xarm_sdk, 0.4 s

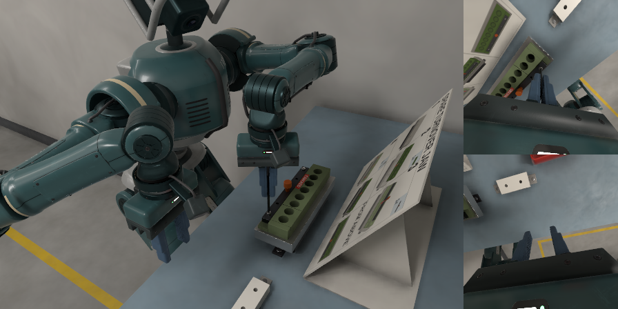R 311 -371 159, -1 0 -100, 1 -100 0, 38. L 369 -155 143, 0 1 -100, -87 -49 -1, 5. Base. Camera 629 -627 586, -49 68 -55, 83 55 -6
right.set_servo_cartesian([311.5, -370.8, 159.4, 179.8, 0.3, 0.6])
right.set_gripper_position(291)
left.set_servo_cartesian([369.1, -154.8, 143.2, -179.7, 0.7, -60.6])
left.set_gripper_position(35)
base.move(0.0, 0.0, 0.0)

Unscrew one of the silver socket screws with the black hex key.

right.set_servo_cartesian([311.6, -370.6, 159.5, 179.8, 0.3, 0.6])
left.set_servo_cartesian([368.8, -155.5, 136.6, -179.6, 0.7, -43.2])
left.set_gripper_position(0)
base.move(0.0, -0.2, 0.0)
